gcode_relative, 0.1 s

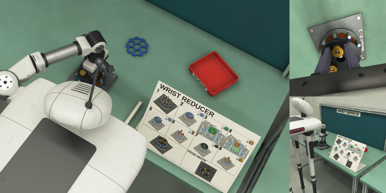R 541 190 101, 0 0 -100, -100 4 0, 31. Base. Camera -302 -385 1791, 44 18 -88, 50 -86 7

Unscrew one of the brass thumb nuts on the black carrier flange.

G91 G1 X-0.3 Y-0.1 Z-0.1 A0.0 B0.1 C-13.1 S31.2
